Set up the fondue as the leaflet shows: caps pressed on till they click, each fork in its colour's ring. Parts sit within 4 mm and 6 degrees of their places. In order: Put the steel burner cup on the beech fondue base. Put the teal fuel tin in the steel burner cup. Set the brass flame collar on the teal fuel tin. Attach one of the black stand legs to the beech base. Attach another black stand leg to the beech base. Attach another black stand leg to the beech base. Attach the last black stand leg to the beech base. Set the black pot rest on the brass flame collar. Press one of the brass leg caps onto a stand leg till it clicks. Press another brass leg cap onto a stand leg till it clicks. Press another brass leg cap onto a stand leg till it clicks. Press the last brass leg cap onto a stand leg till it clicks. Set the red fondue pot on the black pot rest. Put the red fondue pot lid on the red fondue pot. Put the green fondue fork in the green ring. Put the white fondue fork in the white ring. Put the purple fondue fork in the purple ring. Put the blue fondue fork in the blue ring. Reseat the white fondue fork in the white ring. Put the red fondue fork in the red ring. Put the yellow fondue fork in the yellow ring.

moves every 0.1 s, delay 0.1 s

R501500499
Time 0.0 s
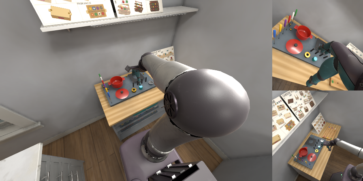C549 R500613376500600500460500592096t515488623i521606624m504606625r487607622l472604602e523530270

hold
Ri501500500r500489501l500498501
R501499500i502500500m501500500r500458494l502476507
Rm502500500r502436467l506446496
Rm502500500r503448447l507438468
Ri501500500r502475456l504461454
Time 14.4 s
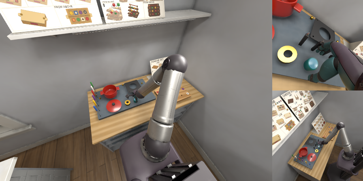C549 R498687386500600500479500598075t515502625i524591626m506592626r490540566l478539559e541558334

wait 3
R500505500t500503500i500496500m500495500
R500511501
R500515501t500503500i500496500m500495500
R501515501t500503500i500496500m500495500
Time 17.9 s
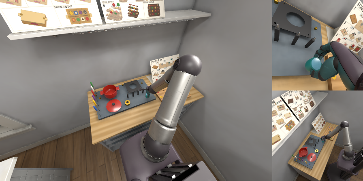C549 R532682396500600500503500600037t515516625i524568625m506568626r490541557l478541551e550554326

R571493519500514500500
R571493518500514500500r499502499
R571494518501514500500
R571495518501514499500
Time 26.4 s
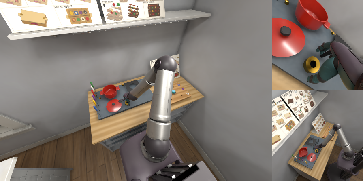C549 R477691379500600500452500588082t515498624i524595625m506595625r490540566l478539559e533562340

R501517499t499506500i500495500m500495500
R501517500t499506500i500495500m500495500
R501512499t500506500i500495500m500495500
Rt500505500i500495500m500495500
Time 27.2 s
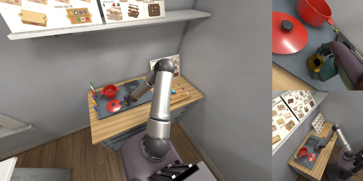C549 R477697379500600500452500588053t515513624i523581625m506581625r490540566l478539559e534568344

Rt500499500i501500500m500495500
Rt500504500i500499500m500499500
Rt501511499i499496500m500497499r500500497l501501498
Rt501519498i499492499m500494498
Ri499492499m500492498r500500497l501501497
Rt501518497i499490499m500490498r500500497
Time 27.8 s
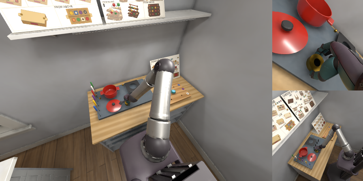C549 R477697379500600500452500588050t515514624i524579625m506579625r490540564l479539558e534568344

Rl500500498
Rr500500497l500500498
Rr500500497l500500498
hold
R501500500m500491498r500501497l500501498
hold
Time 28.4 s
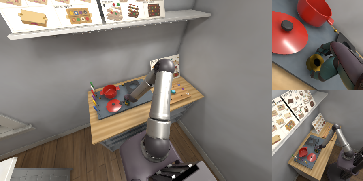C549 R477697379500600500452500588049t515515624i524579625m506579625r490541558l478540553e534569344

hold
R505489501500501501500r500501498l500501498
R511478502500502501500
R526470506500506500500
R541468510500509500500r500502499
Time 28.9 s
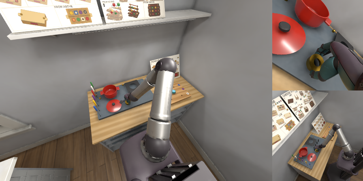C549 R479694380500600500453500588049t515515624i524579625m506579625r490542556l478542551e535566342

R556473514500513500500
R564479517500515500500
R569486518500516500500e530489478
R570490519500516500500
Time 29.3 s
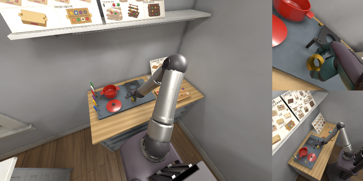C549 R495685385500600500465500594049t515515624i524579625m506579625r490543556l478542551e541557334

R571493519500516500500
R572494519500516500500
R572494519500517500500
R571494518500517500500
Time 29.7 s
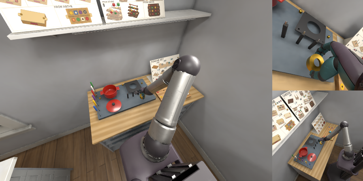C549 R515683391500600500480500598049t515515624i524579625m506579625r490543556l478542551e550556328

R571494519500517499500
R571494518500516499500
R571494519500516499500
R571495518500516500500
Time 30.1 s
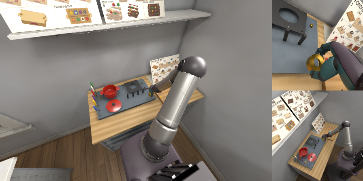C549 R540682398500600499501501600049t515515624i524579625m506579625r490543556l478542551e554555325

R571495518501517500500
R571496518501517500500
R571496519500517500500
R571497519500517499500
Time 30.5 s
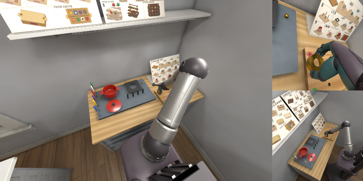C549 R560681403499600500517500599049t515515624i524579625m506579625r490543556l478542551e556556325

R571498519500516499500
R570499518501516499500t500518497i500491499
R567502517500516500500
R562505516500515500500e495526526
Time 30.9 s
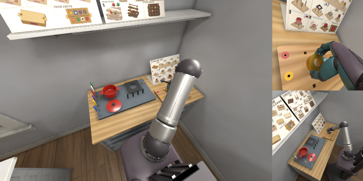C549 R586681410499600500537501593049t515515624i524579626m506579625r490543556l478542551e555561331

R550510513500512499500e497527524
R536514509501508499500e502526519
R521512505501505499500e503518512
hold
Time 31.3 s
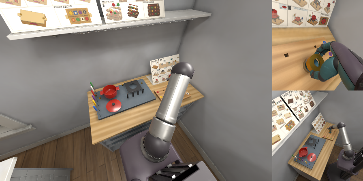C549 R601684415499600500548501588049t514515624i525579626m506579625r490543556l478542551e554569338

R504502500
hold
hold
hold
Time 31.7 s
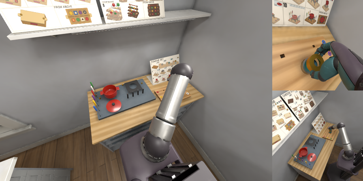C549 R603686415500600500550500587049t514515624i525579626m506579625r490543556l478542551e555572340

hold
hold
R499498498
R498498498
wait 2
Rt502518497
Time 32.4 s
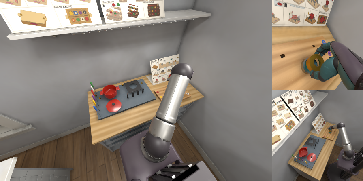C549 R603686415500600500550500587049t514515624i525579626m506579625r490543556l478542551e555571339

hold
hold
R500499498
R500500498501500501500
R500502499
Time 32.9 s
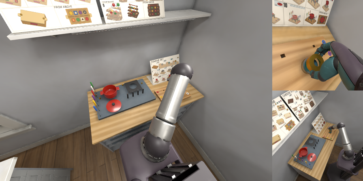C549 R603686415500600500550500587049t515515624i525579626m506579625r490543556l478542551e555571339

R500504499501500501500
R499505499
R498506499
R499506498
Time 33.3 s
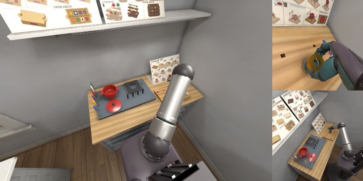C549 R603687415499600501550500587049t515515624i525579626m506579625r490543556l478542551e557572339

R500506498
R500505499
R500505499i498490498
R499505499
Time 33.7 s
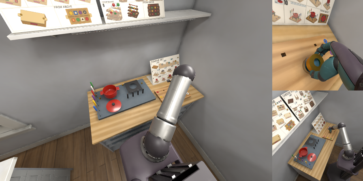C549 R603689415499600501550500587049t515515624i525579626m506579625r490543556l478542551e558574339

R499505499
R499505499
R500504499
R500503498
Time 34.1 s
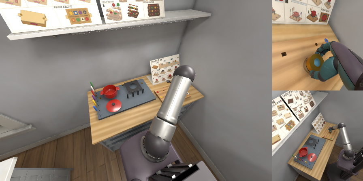C549 R603691415498600501550500587049t515515624i524578625m506579625r490543556l478542551e559575339

hold
R500499499
hold
hold
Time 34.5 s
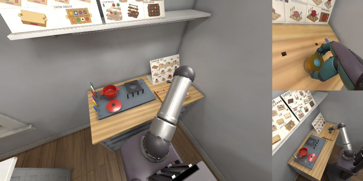C549 R603692415498600501550500587049t515515624i524578625m506578625r490543556l478542551e559575340

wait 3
Rt501516498i499492500m500493499
R499499498t501507500i499496500m500497500
R499492498t500499500i500501500m500501500
R500484498t500497500i500502500m500502500
R500479498t500496500i500504500m500504500
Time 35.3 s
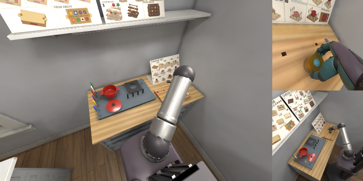C549 R603691415498600501550500587052t515513624i524580625m506580625r490543556l478542551e559575339

R499480498t500489500i500511500m500511500r500499502l500499501
R499486499t500491500i500510500r500498506l501498505
Rt500494500m500507500r500498504l500499504
Rr500497504l500499503
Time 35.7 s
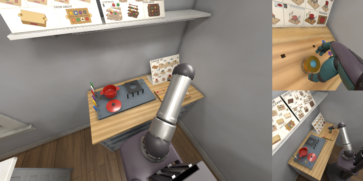C549 R603685415499600501550500587071t515504624i524590626m506590626r490542559l478540554e557571338

Rr500498504l500500502
hold
hold
Ri499501500m500499500l500500501
Rt500497500i498504500m499487497
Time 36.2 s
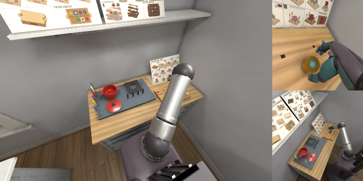C549 R603685415499600501550500587073t515503624i524591625m506591626r490539564l478540556e556571338

Rt500491500i495510500m499465482r500500501
Rt500487499i493513499m499459463l501500501
Rt500488498i493510498m501468454r500501502l501499502
Rl500500502
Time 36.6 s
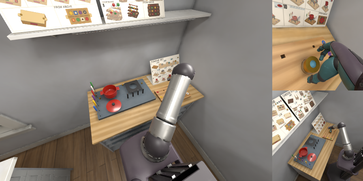C549 R603685415499600501550500587070t515494624i519601625m505557608r490539565l478540557e556571338

Rm501496485
Rt500499500m500500496l500500501
hold
Rm500500499
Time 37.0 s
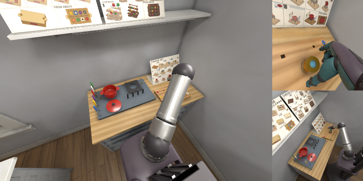C549 R603685415499600501550500587072t515487623i515606624m506543575r490540566l478540559e556571338

R489497498501497500500t500517502i500489502
R471493498501491500500t500512502
R452489499501485500500t500512501i500487501
R438485499501481500500t500509500i500489500
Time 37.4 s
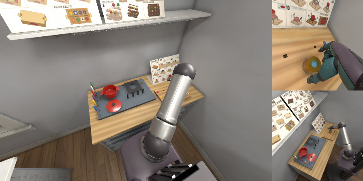C549 R600685415498600501547500588056t515499625i515597626m506543574r490540566l478539560e557570337

R430484499501478500500t500509500i500490500
R427484499501477499500t500509500i500489500
R426483499500477499500t500509500i500489500
R426483499501477499500t500508500i500489500
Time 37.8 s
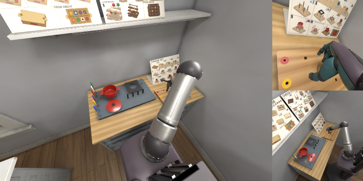C549 R580680415499600502526499596040t515509625i515584626m506543574r490540566l478539560e558563331

R425483499501477500500t500508500i500495500
R426484498501477500500t500499500
R426485499501477500500t500503499i500492499m500500499r500500499l500500499
R425487499500476500500t500504499i500497499m500501500r499500500l501500500
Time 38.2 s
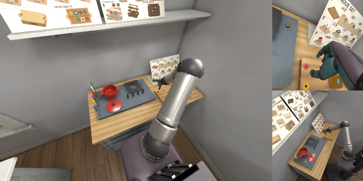C549 R556675415499600503501497600027t515517625i515575626m506543574r490540566l478539560e555558328

R426489499500477500500t500506499i500495499m500501500
R428493499500477500500t501512498i501491498m500500498r500500497l500500498
R437499498501480500500t500502500i500499500m500500501r501500500l500499500
R449507499501484500500t500499501i500504501l500500501
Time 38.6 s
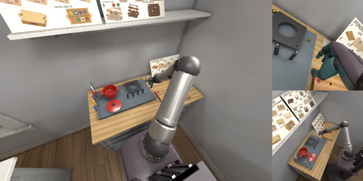C549 R533672415499600502476498597019t515522624i515568625m506544573r490540566l479539559e550556328

R464511499501489500500r500500502
hold
hold
R498501499500499501500
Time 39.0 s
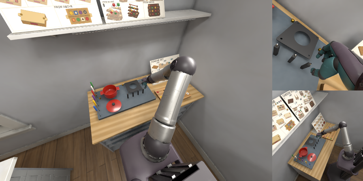C549 R519674415499600503462497592021t515522625i516572625m506544575r490540566l479539560e549559332

hold
hold
R500499499
R499504498
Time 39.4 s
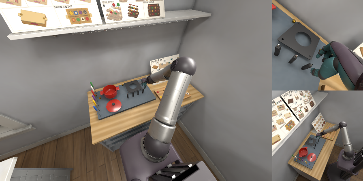C549 R518675415498600503461497592022t515521625i515572625m506544575r490540566l479539560e550559332

R499515496
R499524495500500499500
R499528496
R499523497
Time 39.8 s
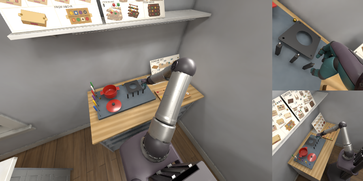C549 R518678415498600503461497592022t515521625i515572625m506544575r490540566l479539560e551562334

R499514498500500500500
hold
hold
hold
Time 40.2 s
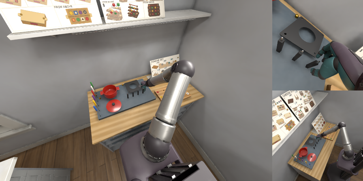C549 R518684414499600503461497592022t515521625i515572625m506544575r490540566l479539560e553566336

hold
Rt500508500i499495500
hold
Rt500507500i500495500
Rt500506500i500494500
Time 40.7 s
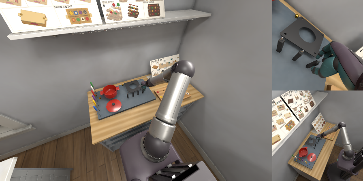C549 R518684414499600503461497592015t515527625i515569626m506544575r490540566l479539560e553566336

Rt500505500i501494500
Rt500505500i500494500
Rt500506500i501494500
Rt500506500i501494500
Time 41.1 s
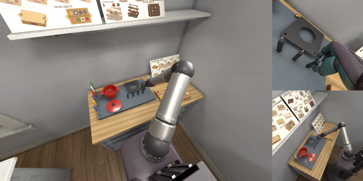C549 R518684414499600503461497592004t515534625i515562626m506544575r490540566l479539560e553566336

Rt500506500i501494500
Rt500506498i500494498m500500499l500500499
Rt501514494i502486494m500500497r500500497l500500497
Rt503522490i504479490l501500497
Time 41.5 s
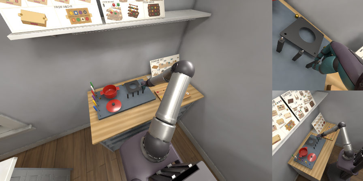C549 R518684414499600503461497592000t515536625i516559626m506544574r490540566l479539560e553566336

Rt503523490i504478490m500500497r500500497
Rm500500497r500500497l501501497
Ri500478490m500500497r500500497
Rm500500497r500500497
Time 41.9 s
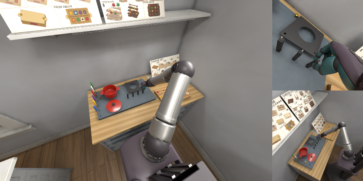C549 R518685414499600503461497592000t517537624i520558626m506544570r490540562l479540556e553566336

Rm500500497r500500497l500500498
hold
Rt503523491i504479491m500500497r500501497l500500498
hold
hold
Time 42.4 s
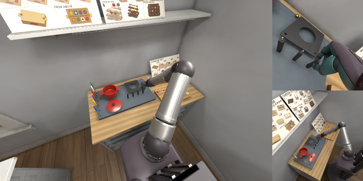C549 R518685414499600503461497592000t515537624i516558625m506544566r490541558l479540553e553566336

R501499500m500500497r499501499l500501499
hold
hold
Rm500501499r500501499l500501499
hold
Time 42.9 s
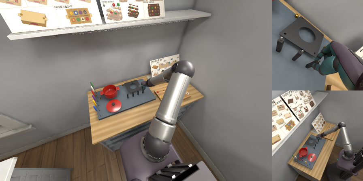C549 R518685415499600503461497592000t515537624i516558625m506545562r490542556l478542551e553566336

hold
Rr500498501
hold
Rr500498501
Rr500498501
Rr500498501
Rr500498501
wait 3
R500491499
R500482499
R501474499
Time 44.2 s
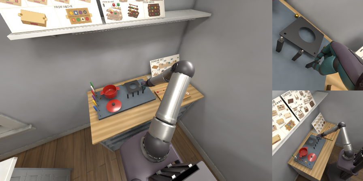C549 R518684415499600503461497592000t515537624i516558625m506545562r490538558l478542551e553566336

R504472499500502500500
R515472502500507500500
R528475505500514500500
R540479508500520500500
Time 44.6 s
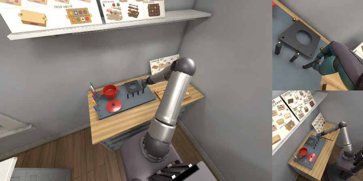C549 R519676415499600503463497593000t515537624i516558625m506545562r490538558l478542551e550560332

R548483510500523500500
R551487511501525499500
R553490511501525499500
R553493511501526499500
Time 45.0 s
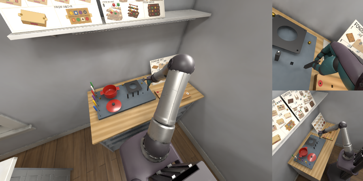C549 R533671418499600503485497599000t515537624i516558625m506545562r490538558l478542551e544555330

R553494511500526499500
R553495511500526499500e462506515
R553495511500526499500e460511518
R553495511501526499500e460516521
